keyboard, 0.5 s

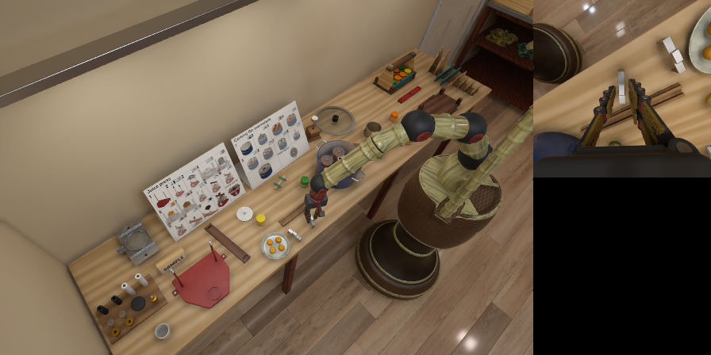R 219 1382 745, 0 100 0, -97 0 -23, 27. Base. Camera 1435, 0 82 57, 100 0 0

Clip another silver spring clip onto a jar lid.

> d1 x26
